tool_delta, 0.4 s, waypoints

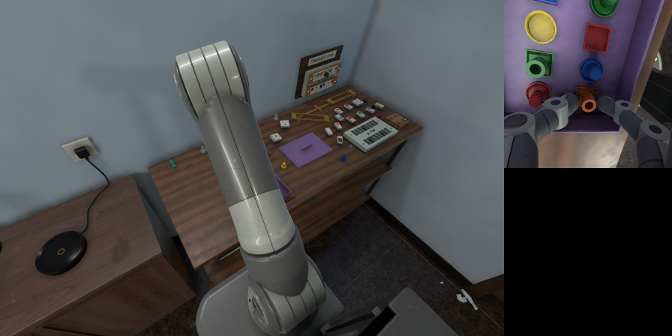R -23 808 485, 13 98 -14, 63 -19 -75, 23, tips 0 -24 176, 30 108 170, 0 22 178, -30 111 168. Base. Camera 843, 0 76 65, 100 0 0

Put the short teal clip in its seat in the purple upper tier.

R500504480501502486501t500500500i500516487m500500500r500513490 B500500500
